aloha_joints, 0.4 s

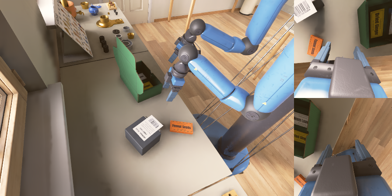R joints -19 -10 124 -12 -95 31, 425 -144 130, 36 -10 -93, -26 -97 0, 76. L joints -19 -8 122 -8 -105 40, 399 142 120, 19 8 -98, 42 -91 1, 76. Torso joints 692. Base. Camera 363 695 710, 16 -63 -76, -95 -30 5
[-0.324, -0.140, 2.134, -0.146, -1.832, 0.704, 0.81, -0.339, -0.171, 2.157, -0.216, -1.663, 0.544, 0.81, 0.692, 0.000, 0.000, 0.000]

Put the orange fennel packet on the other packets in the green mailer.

[-0.170, -0.414, 2.347, -0.088, -1.743, 0.409, 0.81, -0.339, -0.171, 2.157, -0.216, -1.663, 0.544, 0.81, 0.692, 0.000, 0.000, 0.000]
